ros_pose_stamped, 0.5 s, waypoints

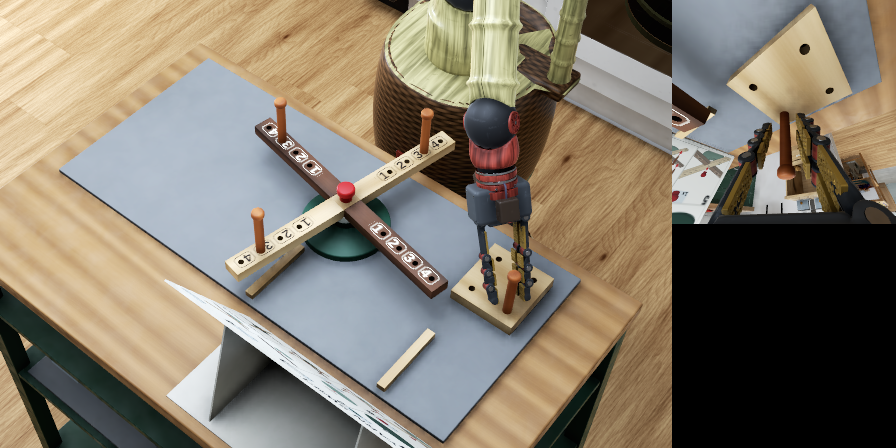R 508 424 947, 30 44 -85, -82 57 0, 36. Camera 1472 869 2346, -49 -41 -77, -64 77 0
pose: {position: {x: 0.5077, y: 0.4236, z: 0.9471}, orientation: {x: -0.446, y: 0.851, z: 0.128, w: 0.245}}
gripper: {position: 0.0358}

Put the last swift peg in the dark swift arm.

pose: {position: {x: 0.5145, y: 0.4348, z: 0.9370}, orientation: {x: -0.446, y: 0.850, z: 0.129, w: 0.248}}
